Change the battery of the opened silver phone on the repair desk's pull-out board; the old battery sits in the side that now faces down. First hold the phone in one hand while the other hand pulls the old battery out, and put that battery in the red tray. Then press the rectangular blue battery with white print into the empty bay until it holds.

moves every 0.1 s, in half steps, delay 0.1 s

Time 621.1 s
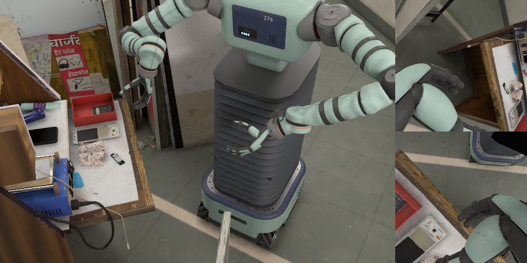C542 R443725544420556478554583515059t513503605i518575605m503576605e440706609 L527727497411504545527424559065t513500604i518422605m503421605e628665477

hold
hold
hold
R501496501
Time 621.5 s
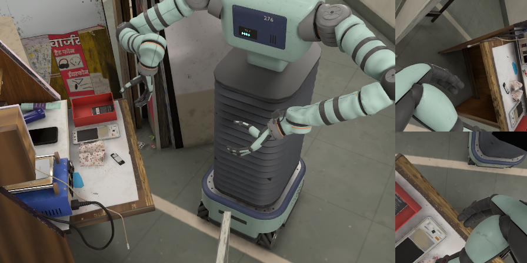C542 R444725544421557478555582515059t513503605i518575605m503576605e438702609 L527727497411504545527424559065t513500604i518422605m503421605e628665477

hold
hold
hold
hold
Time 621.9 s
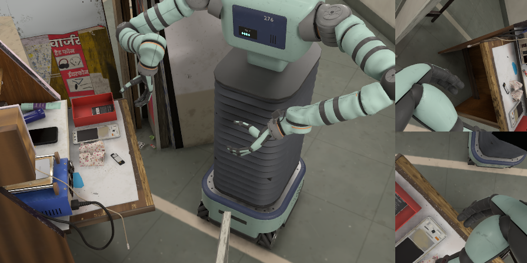C542 R444725544421557478555582515059t513503605i518575605m503576605e438702609 L527727497411504545527424559065t513500604i518422605m503421605e628665477

hold
hold
hold
hold
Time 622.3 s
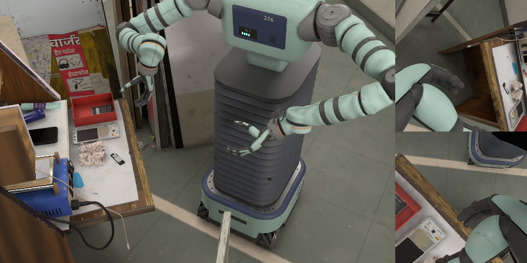C542 R444725544421557478555582515059t513503605i518575605m503576605e438702609 L527727497411504545527424559065t513500604i518422605m503421605e628665477

done
